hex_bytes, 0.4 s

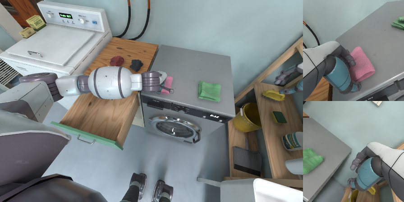R 583 411 332, 2 99 17, 12 -17 98, 27, tips 21 34 153, 30 82 154, 6 82 154. L 58 602 473, 4 99 12, -29 12 -95, 54, tips 21 -21 153, 30 -95 154, 5 -96 154. Base. Head 17 58. Camera 1493, 0 85 52, 100 0 0

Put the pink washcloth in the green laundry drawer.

800800800800800800C6D80080080080080080080080080080080783D8008008008A9800800800800800800800800800800800800800800
